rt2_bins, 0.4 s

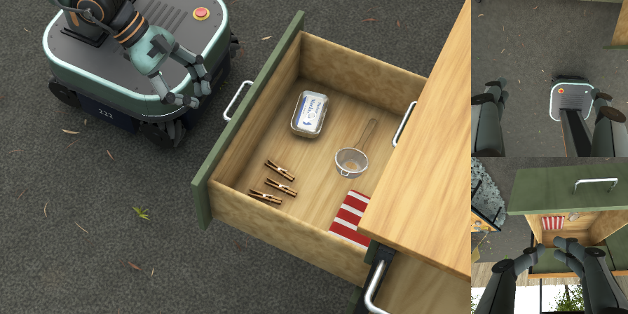R 474 -408 296, 71 0 -71, 0 100 0, 12, tips 0 -15 145, 12 14 146, -12 14 146. L 432 237 341, 0 0 -100, 0 -100 0, 126, tips 0 75 145, 12 -74 147, -12 -74 147. Camera 894 -980 1305, -26 42 -87, 88 47 -3

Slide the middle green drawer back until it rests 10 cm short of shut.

0 128 128 96 128 128 128 229 128 128 128 128 128 128 128 128 128 129 128 96 128 128 128 0 128 128 128 128 128 128 128 128 128
